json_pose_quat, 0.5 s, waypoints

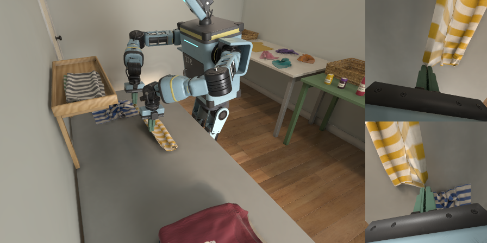R 464 -43 964, 12 0 -99, 99 2 12, 2. L 466 276 968, 11 0 -99, -99 0 -11, 2. Base. Camera 715 1145 1611, -36 -75 -56, -90 44 0
{"right": {"position": [0.464, -0.043, 0.964], "rotation": [0.041, 0.698, 0.713, 0.041], "gripper": 0.002}, "left": {"position": [0.466, 0.276, 0.968], "rotation": [0.039, -0.707, 0.705, -0.041], "gripper": 0.002}, "base": [0.000, 0.000, 0.000]}

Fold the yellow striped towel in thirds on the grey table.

{"right": {"position": [0.464, -0.043, 1.074], "rotation": [0.042, 0.698, 0.713, 0.041], "gripper": 0.000}, "left": {"position": [0.466, 0.276, 1.078], "rotation": [0.040, -0.707, 0.705, -0.040], "gripper": 0.000}}
